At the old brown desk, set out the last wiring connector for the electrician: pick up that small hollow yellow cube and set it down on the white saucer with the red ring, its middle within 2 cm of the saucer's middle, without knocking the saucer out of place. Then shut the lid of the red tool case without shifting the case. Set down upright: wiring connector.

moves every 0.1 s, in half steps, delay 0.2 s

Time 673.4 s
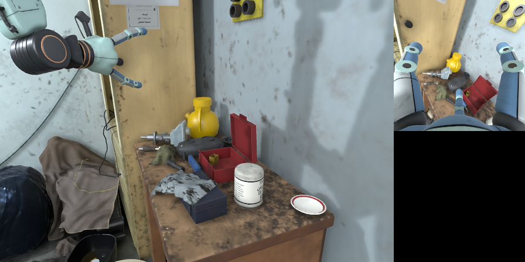C518 R452502428539506592590519460142t500418647i571541647m429541647e398418354

hold
R500504500
R500512500e500510500
R500522500e497522499
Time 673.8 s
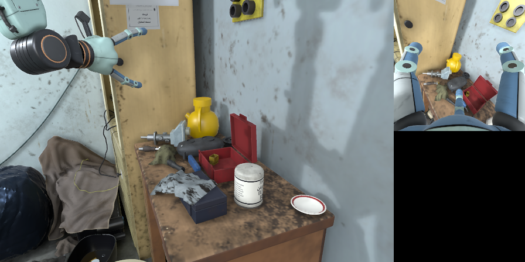C518 R451502428539506592590519460142t500418647i571541647m429541647e399418354

R498530501e495532497
R498536501e497538497
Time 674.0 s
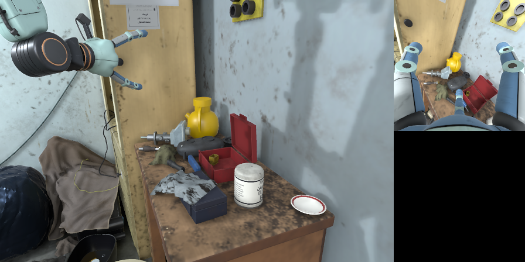C518 R452505428539506592590519460142t500418647i571541647m429541647e399420354

R500546500e502544499
R502552499e509548501
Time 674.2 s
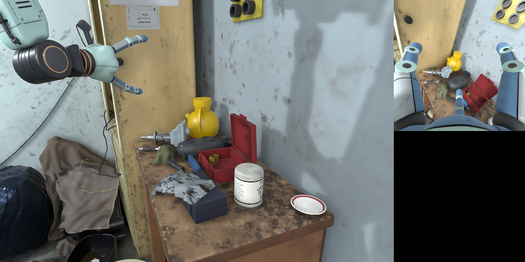C518 R451509428539506592590519460142t500418647i571541647m429541647e399425354

R502548499e507546502
R500542500e502542499
